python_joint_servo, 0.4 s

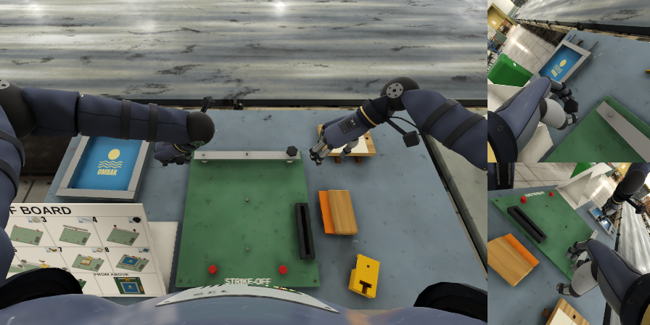R joints 52 51 -66 86 104 -74 -82, 475 -227 131, -1 0 -100, -27 96 0, 60, tips 15 9 124, 24 84 125, 6 84 125, -10 40 66, -21 39 59. L joints 76 31 -111 102 55 -98 155, 474 203 99, 0 -3 -100, -26 -97 3, 26, tips 15 -26 124, 24 -67 125, 5 -66 125, -10 -42 56, -22 -42 51. Torso joints 859. Base. Head 2 60. Camera 118 2 703, 50 2 -87, 3 -100 0
right.servo_j([0.905, 0.889, -1.154, 1.507, 1.821, -1.293, -1.426])
right.gripper.move(0.060)
right.move_thumb(0.015, 0.009, 0.124)
right.move_index(0.024, 0.084, 0.125)
right.move_middle(0.006, 0.084, 0.125)
right.move_ring(-0.010, 0.040, 0.066)
right.move_little(-0.021, 0.039, 0.059)
left.servo_j([1.321, 0.543, -1.934, 1.777, 0.951, -1.703, 2.703])
left.gripper.move(0.026)
left.move_thumb(0.015, -0.026, 0.124)
left.move_index(0.024, -0.067, 0.125)
left.move_middle(0.005, -0.066, 0.125)
left.move_ring(-0.010, -0.042, 0.056)
left.move_little(-0.022, -0.042, 0.051)
torso.move(0.859)
base.move(0.000, 0.000, 0.000)
head.move(0.033, 1.046)

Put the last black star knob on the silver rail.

right.servo_j([0.983, 0.619, -1.185, 1.283, 1.758, -1.342, -1.448])
right.move_middle(0.006, 0.085, 0.125)
left.servo_j([1.300, 0.351, -1.899, 1.536, 0.988, -1.709, 2.665])
left.gripper.move(0.011)
left.move_thumb(0.017, -0.048, 0.117)
left.move_index(0.022, -0.056, 0.122)
left.move_middle(0.005, -0.054, 0.121)
left.move_ring(-0.010, -0.041, 0.057)
left.move_little(-0.021, -0.041, 0.051)
torso.move(0.861)
head.move(0.030, 1.044)
